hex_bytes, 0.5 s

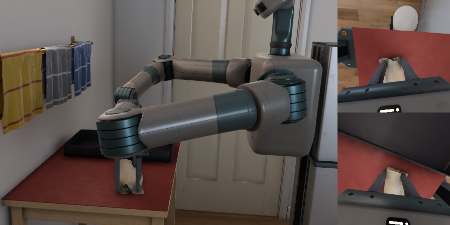R -147 525 1363, 0 100 0, 99 0 13, 54. L -116 525 1144, 0 100 0, -99 0 -12, 52. Base. Camera 539, 1 23 97, 100 -3 0

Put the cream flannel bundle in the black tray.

8008008008008008009347F68037FE800800800982800800800
